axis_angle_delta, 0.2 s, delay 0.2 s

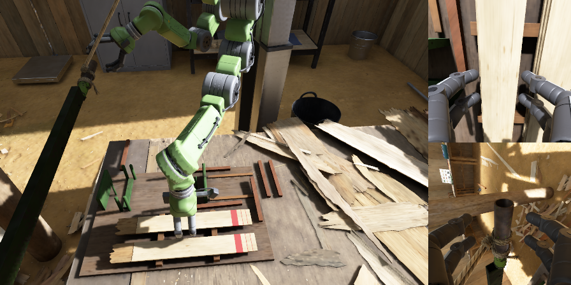R 544 -11 993, 86 2 -50, -50 -2 -86, 73, tips 18 -45 147, 18 44 146, -18 44 146, -18 -44 146. L 376 604 764, 0 0 -100, 22 97 0, 57, tips 18 37 147, 18 -37 147, -18 -36 147, -18 37 147. Base. Camera 413 994 1438, -21 -69 -69, -95 30 0

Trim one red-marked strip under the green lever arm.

right gripper: 7.3; thumb: 0.0 0.0 0.0; index: 0.0 0.0 0.0; middle: 0.0 0.0 0.0; ring: 0.0 0.0 0.0
left position: 0.0 0.0 0.0; gripper: 4.7; thumb: 0.0 -0.5 0.0; index: 0.0 0.5 0.0; middle: 0.0 0.5 0.0; ring: 0.0 -0.5 0.0
base: 0.0 0.0 0.0
